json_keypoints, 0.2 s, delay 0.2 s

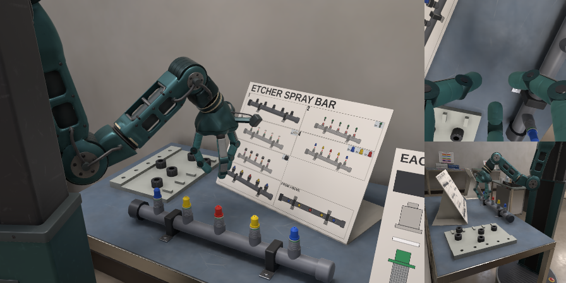R 281 -281 133, -1 0 -100, -77 63 1, 35, tips 0 -26 152, 22 13 153, -23 13 152. Base. Camera -610 -416 556, 92 15 -37, 14 -99 -6
{"arm": {"points": [281.9, -280.6, 253.0, 301.9, -298.4, 132.8, 259.2, -263.5, 133.2], "thumb": [0.0, -26.0, 152.3], "index": [22.3, 12.9, 152.8], "middle": [-22.5, 13.0, 152.4]}, "base": [0.0, 0.0, 0.000]}

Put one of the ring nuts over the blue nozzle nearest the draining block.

{"arm": {"points": [376.2, -201.9, 235.6, 402.2, -210.9, 115.6, 349.8, -193.0, 115.7], "thumb": [0.0, -26.1, 152.3], "index": [22.5, 12.8, 152.8], "middle": [-22.9, 12.6, 152.4]}, "base": [0.1, 0.1, 0.000]}
